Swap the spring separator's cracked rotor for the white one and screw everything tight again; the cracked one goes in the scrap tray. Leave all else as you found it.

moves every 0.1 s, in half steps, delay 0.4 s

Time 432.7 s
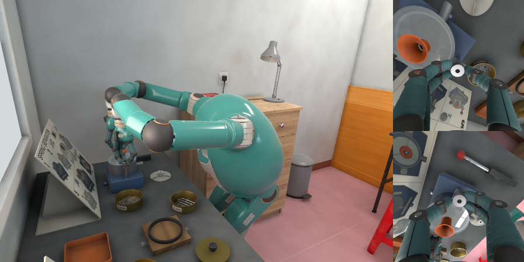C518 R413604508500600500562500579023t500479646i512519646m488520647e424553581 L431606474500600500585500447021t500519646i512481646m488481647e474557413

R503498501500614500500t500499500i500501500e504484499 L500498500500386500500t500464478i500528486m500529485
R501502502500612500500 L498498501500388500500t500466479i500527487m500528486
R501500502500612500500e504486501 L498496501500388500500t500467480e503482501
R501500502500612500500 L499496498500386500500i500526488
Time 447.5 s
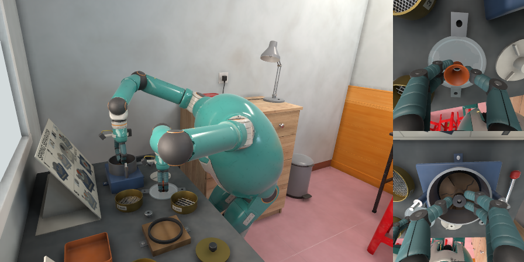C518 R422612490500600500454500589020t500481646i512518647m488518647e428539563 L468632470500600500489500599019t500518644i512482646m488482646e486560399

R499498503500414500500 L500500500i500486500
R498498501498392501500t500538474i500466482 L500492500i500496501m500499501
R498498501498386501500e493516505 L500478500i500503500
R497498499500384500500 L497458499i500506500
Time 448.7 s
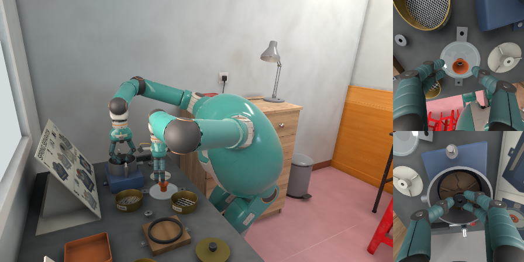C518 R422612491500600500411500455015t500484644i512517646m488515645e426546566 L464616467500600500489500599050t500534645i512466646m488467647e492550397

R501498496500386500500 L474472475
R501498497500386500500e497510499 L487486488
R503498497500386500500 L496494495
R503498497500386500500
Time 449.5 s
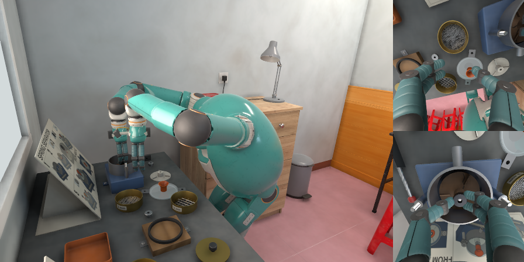C518 R421612491500600500552500415015t500484644i512517646m488515645e424552566 L450597453500600500489500599050t500534645i512467646m488467647e497545395

R504498499501386502500
R502498499501386502500e499506498
R503498501500386500500
R503498501500386500500
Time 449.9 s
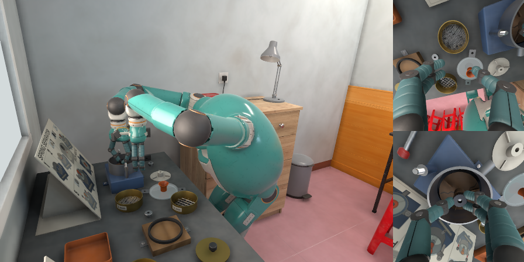C518 R421612491501600500598499481015t500484644i512517646m488515645e423555566 L450598453500600500489500599050t500534645i512467646m488467647e497545395

R501498502500394500500
R501498502500432500500e500498500
hold
L500500500
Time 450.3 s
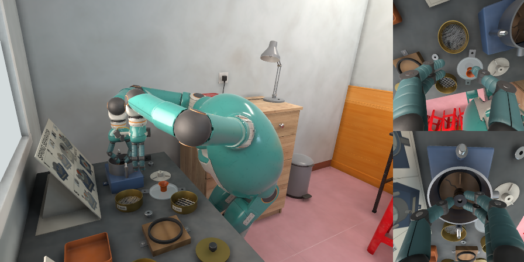C518 R422612490500600500581500559015t500484644i512517646m488515645e423557565 L450597453500600500489500599050t500534645i512467646m488467647e497544395

hold
Rt500530483i500473487m500477489
Rt500511496i500490497m500492497
Rt500499500i500501500m500501500
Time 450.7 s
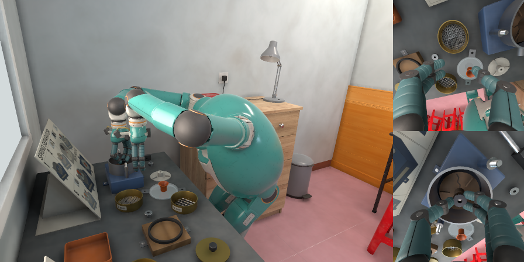C518 R422612490501600501542499591015t500484644i512517646m488515645e423558565 L450598453501600500489500599050t500534645i512467646m488467647e497545395

Rt500498500i500502500m500502500
Rt500498500i500503500m500503500
Rt500497500i500504500m500503500
R498500501500506500500
R498500501500544500500m500502500
R501500502500588500500
R501500502500608500500
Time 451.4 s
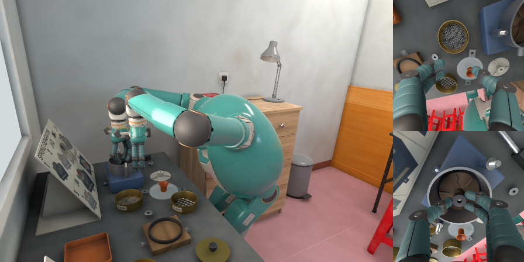C518 R422612490500600500542499591021t500481645i512520646m488518646e423558565 L450598453500600500489500599050t500534645i512467646m488467647e497545395

R500500500500612500500t500499500m500501500e502488499
R500500500500614500500t500498500m500502500
R499500503500614500500
R499502503500612500500t500498501e501488502
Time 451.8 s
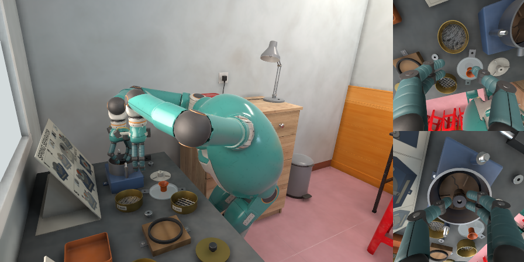C518 R422612491500600500569500573026t500478645i512523647m488521646e423557565 L450598453500600500489500599050t500534645i512467646m488467647e497545395

R501500502500612500500
R503498501500614500500m500501500
R501500502500614500500e504484499
R501500502500612500500
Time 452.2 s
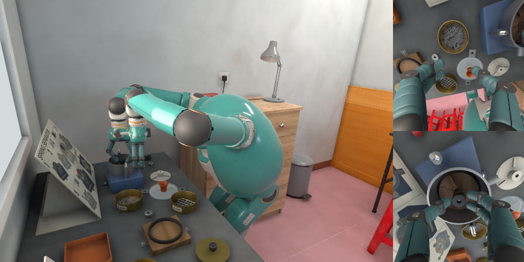C518 R422612491500600500600500498029t500477645i512523647m488522646e423556566 L450598453500600500489500599050t500534645i512467646m488467647e497545395

R503500501499612498500
R502500499499612498500e504484499
R500500500502612499500
R502498499500614500500
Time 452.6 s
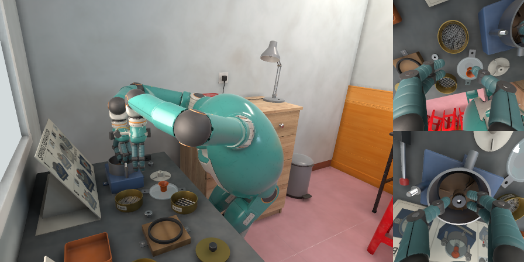C518 R422612491500600500566500425031t500476646i512523647m488523646e424553566 L450598454500600500489500599050t500534645i512467646m488467647e497545395

R502500499500614500500e504484501
R500500500500612500500
R502500499500612500500
R502500499500614500500e505484496
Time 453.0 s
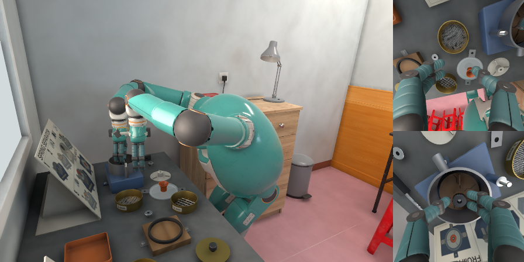C518 R422612491500600500489500401031t500476646i512523647m488524646e425549566 L450598453500600500489500599050t500534645i512467646m488467647e497545395

R501500497500614500500
R499500498500614500500e506482494
R499500498500612500500
R499500498500612500500e508480497
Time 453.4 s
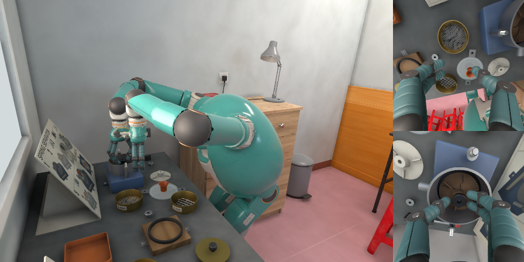C518 R422612491500600500419500441031t500476646i512523647m488524646e425547566 L450598453500600500489500599050t500534645i512467646m488467647e497545395

R500500500500612500500
R500500500500614500500
R499500498500606500500e508480493
R498500501500566500500
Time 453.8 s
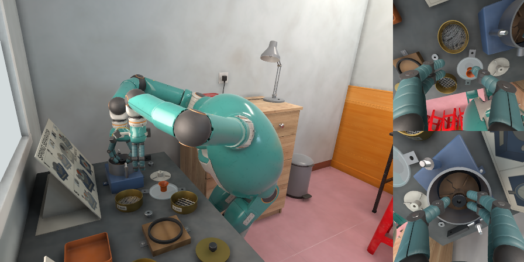C518 R422612491500600500402500521031t500476646i512523647m488524646e427543565 L450598453500600500489500599050t500534645i512467646m488467647e497545395

R500500500500524500500
R500502500
hold
Rt500505500i500496500m500497501
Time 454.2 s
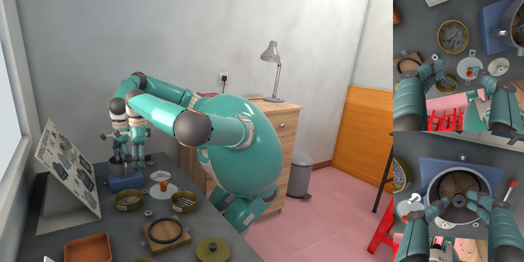C518 R422612490500600500448500585031t500476646i512523647m488524646e428539563 L450598453500600500489500599050t500534645i512467646m488467647e497545395

Rt500506500i500495500m500496501
Rt500506500i500495500m500496500
Ri500496500m500495500
R498500501500492500500t500508497i500495498m500494498
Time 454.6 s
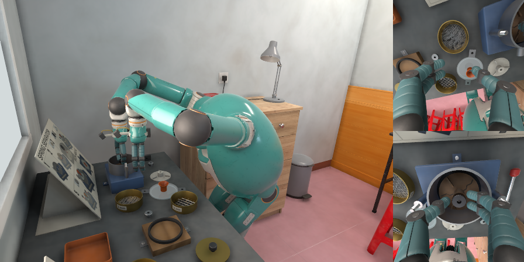C518 R422612490500600500457500590031t500476646i512523647m488524646e429538563 L450598453500600500489500599050t500534645i512467646m488467647e497545395

R501500502500454500500t500516493i500489496m500489496
R501500502500414500500t500517492i500488495m500489495
R501500502500392500500t500513495i500492497m500493497e494516506
R499498503500388500500t500514495i500490497m500492497
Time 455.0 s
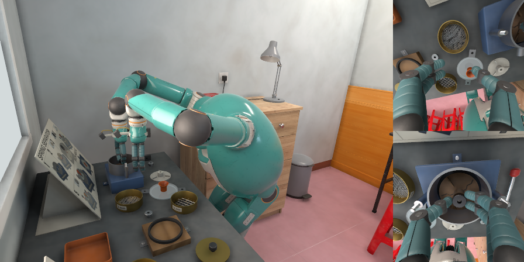C518 R422612490500600500457500590022t500480646i512519647m488520647e429538563 L450598453500600500489500599050t500534645i512467646m488467647e497545395

R499498503500388500500t500516494i500488496m500490497
R499498503500386500500t500519492i500486495m500487496e494516506
R498498501500386500500t500521490i500484494m500486495
R498498501500388500500
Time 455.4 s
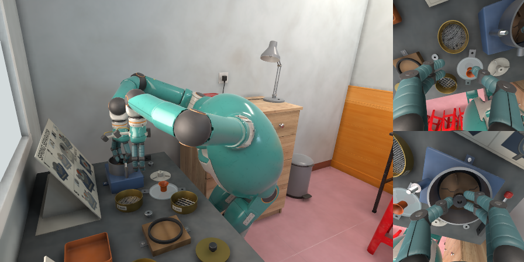C518 R423612491500600500417500556018t500482645i512518646m488517646e427541564 L450598453500600500489500599050t500534645i512467646m488467647e497545395

R498498501500388500500t500517492i500487495m500489496e495516504
R498498501500388500500t500517493i500487496
R499498498500386500500e498508505
R499498498499386498500t500512495i500491497m500493498
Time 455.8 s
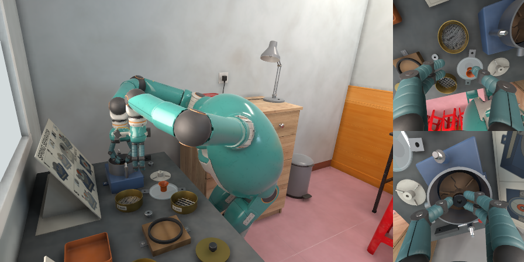C518 R422612491500600500403500476017t500483645i512517646m488516646e426545565 L450598453500600500489500599050t500534645i512467646m488467647e497545395

R499498498499386498500t500513495i500490497
R499498498500386500500t500512496i500491497e496516501
R499498498500388500500t500513495i500490497m500492497
R499498498500388500500t500515494i500489496m500491497e498510501
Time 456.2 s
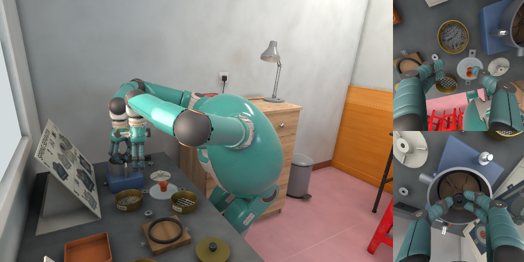C518 R422612491500600500452500412017t500483645i512517646m488516646e425548566 L450598453500600500489500599050t500534645i512467646m488467647e497545395

R499500498500386500500t500510496i500493497m500495498
R500498500500386500500t500511496i500492497m500494498e497510499
R500498500500388500500t500509497i500493498m500495499
R501500497500388500500t500511496i500492498m500494498e499506496
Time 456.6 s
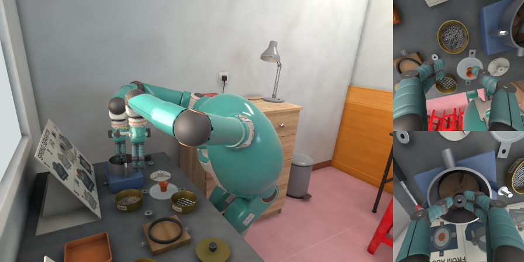C518 R422612491500600500532500405018t500482645i512518646m488517646e424552566 L450598454500600500489500599050t500534645i512467646m488467647e497545395

R501500497500386500500t500510497
R502498499500386500500
R502498499500388500500i500493497m500495498e499508503
R502500499500388500500t500509497i500493498
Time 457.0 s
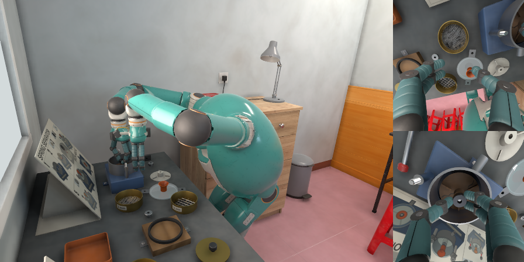C518 R421612491500600500592500460018t500482645i512518646m488517646e424554566 L450598453500600500489500599050t500534645i512467646m488467647e497544395

R502500499500386500500t500508497i500494498m500496499
R500498500500394500500t500507497e499508503
R500498500498432501500i500495498m500497499
hold
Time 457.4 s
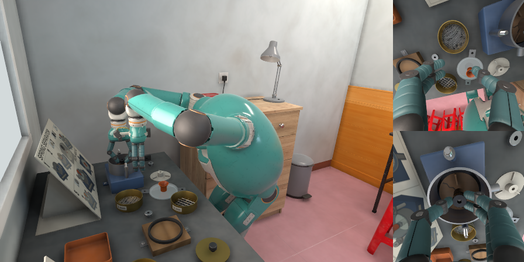C518 R422611491500600500591499541018t500482646i512518646m488517646e423556565 L450598453500600500489500599050t500534645i512467646m488467647e497545395

R500500500500496500500i500494498
Rt500509497i500493498m500495498
Rt500507498i500494499m500496499
Rt500502500i500498500m500499500
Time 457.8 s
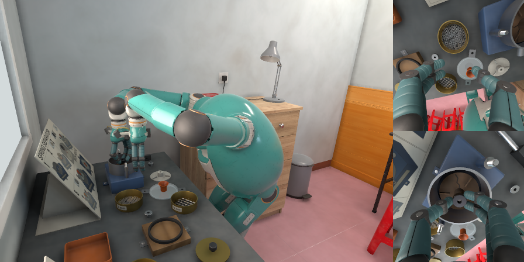C518 R422611490500600500543500590019t500482646i512518646m488518646e423558565 L450598453500600500489500599050t500534645i512467646m488467647e497545395

Rt500499500i500501500m500501500
Rt500498500i500502500m500502500
R498500501500508500500t500497500i500504500m500504500
R499500503500546500500t500496500i500505500m500505500
R499500503500588500500i500503500e501490504
R500500500500608500500t500497500m500502500
R500500500500612500500
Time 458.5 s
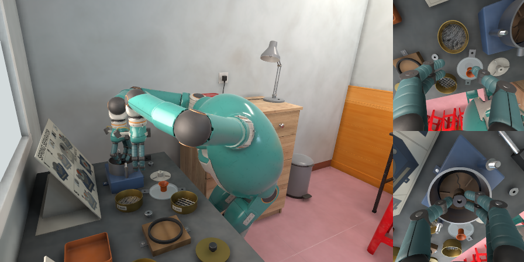C518 R422611490500600500542500591022t500480646i512519647m488519647e423558565 L450598453500600500489500599050t500534645i512467646m488467647e497545395

R501502502500614500500e501490502
R499500503500614500500
R501498502500612500500e503486501
R501498502500612500500
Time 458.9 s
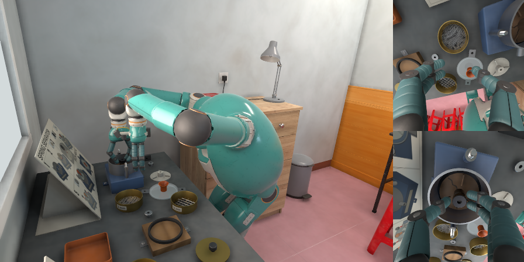C518 R422611491500600500582500557030t500476646i512523647m488523647e423557565 L450598453500600500489500599050t500534645i512467646m488467647e497544395

R501500502499612498500e503488501
R501502502499612498500
R500500500500614500500e504486499
R503502501502614499500
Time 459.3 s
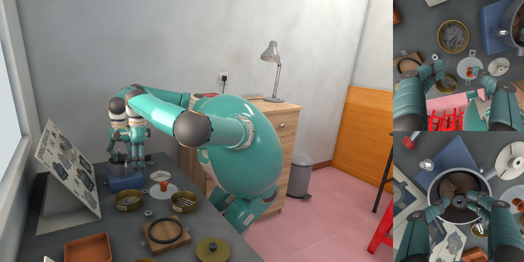C518 R422611491500600500597500477031t500475646i512523647m488523647e424555566 L450598453500600500489500599050t500534645i512467646m488467647e497545395

R503498501500612500500e504484499
R502496499500612500500
R500500500500612500500e504482501
R502502499500614500500
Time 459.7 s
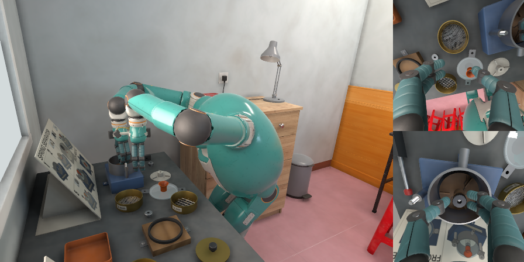C518 R422612491500600500549500413031t500475646i512523647m488523647e424552566 L450598454500600500489500599050t500534645i512467646m488467647e497545395

R502500499500612500500
R502502499500612500500e505484496
R499500498500612500500
R501498497500614500500
